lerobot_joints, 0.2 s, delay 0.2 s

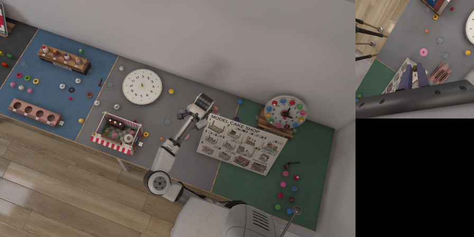R joints -92 111 78 105 -110 -104 26, 584 287 293, -13 11 -99, 66 75 -1, 13. Torso joints 649. Base. Camera 99 235 1643, 34 9 -94, 33 -94 3
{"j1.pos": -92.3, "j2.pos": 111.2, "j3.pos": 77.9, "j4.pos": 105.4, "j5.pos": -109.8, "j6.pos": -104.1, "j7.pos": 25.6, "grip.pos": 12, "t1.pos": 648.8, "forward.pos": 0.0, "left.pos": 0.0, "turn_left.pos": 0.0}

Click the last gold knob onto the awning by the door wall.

{"j1.pos": -101.4, "j2.pos": 109.1, "j3.pos": 80.0, "j4.pos": 100.4, "j5.pos": -106.0, "j6.pos": -104.6, "j7.pos": 31.3, "grip.pos": 0, "t1.pos": 647.2, "forward.pos": 0.0, "left.pos": 0.0, "turn_left.pos": 0.0}
